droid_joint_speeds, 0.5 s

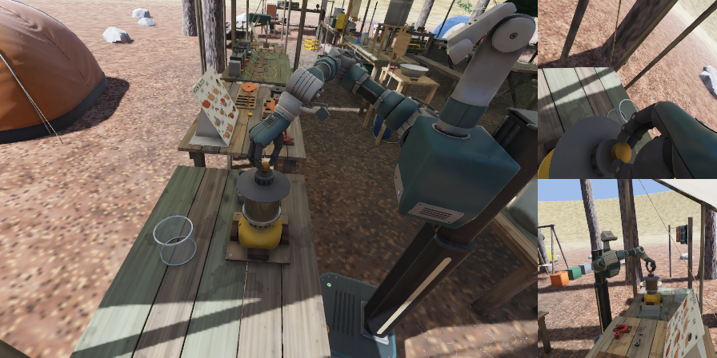R joints 111 27 -93 110 -93 60 -142, 474 101 1062, 2 -1 -100, 64 77 0, 20, tips 16 27 124, 24 62 125, 6 63 126, -10 43 56, -22 42 51. Torso joints 641. Camera 329 628 1441, 19 -76 -62, -95 -30 8

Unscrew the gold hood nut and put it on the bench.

[0.08, -0.03, -0.06, 0.03, -0.08, 0.05, 0.30, 0.78, 0.003, -0.038, 0.010, 0.003, 0.016, 0.004, 0.001, 0.019, 0.007, 0.000, 0.000, 0.000, 0.000, 0.000, 0.000, -0.001]
